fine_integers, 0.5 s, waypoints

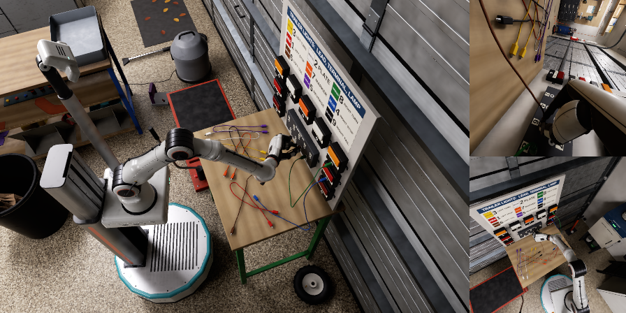R 821 212 143, 87 28 -41, -30 95 0, 2, tips 21 50 176, 22 83 179, 9 64 89, -15 61 79, -31 60 72. Base. Camera 557 -707 1564, -2 53 -85, 100 -5 -5
82136,21236,14344,-3094,19799,1969,203,2108,4999,17648,2226,8297,17883,912,6366,8917,-1471,6095,7941,-3127,5955,7201,0,0,0

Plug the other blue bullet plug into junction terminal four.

78538,20154,15362,-3086,19807,1967,1290,2103,4254,17641,2129,9152,17748,923,6217,10149,-1457,5796,8606,-2970,5475,7948,5,2,0
